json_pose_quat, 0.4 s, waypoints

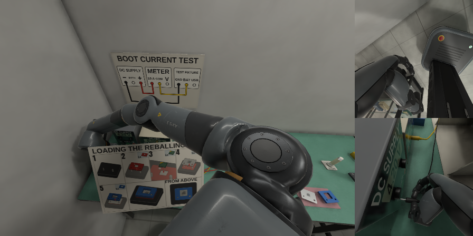R 625 -92 794, 58 -13 -80, -77 -41 -49, 0, tips 17 35 108, 25 57 109, 6 44 67, -13 42 59. L 102 225 724, -66 -65 -39, 0 -52 85, 29, tips 17 -15 108, 27 -77 109, 6 -44 75, -13 -40 67. Base. Head -43 45. Camera 110 -55 1447, 52 -49 -70, -68 -73 0
{"right": {"position": [0.625, -0.092, 0.794], "rotation": [0.114, -0.788, 0.529, -0.293], "gripper": 0.000, "thumb": [0.017, 0.035, 0.108], "index": [0.025, 0.057, 0.109], "middle": [0.006, 0.044, 0.067], "ring": [-0.013, 0.042, 0.059]}, "left": {"position": [0.102, 0.225, 0.724], "rotation": [0.458, 0.817, -0.170, -0.306], "gripper": 0.029, "thumb": [0.017, -0.015, 0.108], "index": [0.027, -0.077, 0.109], "middle": [0.006, -0.044, 0.075], "ring": [-0.013, -0.040, 0.067]}, "base": [0.000, 0.000, 0.000], "head": [-0.749, 0.777]}

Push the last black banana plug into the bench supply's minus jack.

{"right": {"position": [0.626, -0.094, 0.805], "rotation": [0.104, -0.759, 0.563, -0.309], "thumb": [0.019, 0.041, 0.105], "index": [0.024, 0.051, 0.106], "middle": [0.006, 0.044, 0.064], "ring": [-0.013, 0.043, 0.057]}, "left": {"thumb": [0.017, -0.015, 0.109]}, "head": [-0.747, 0.777]}
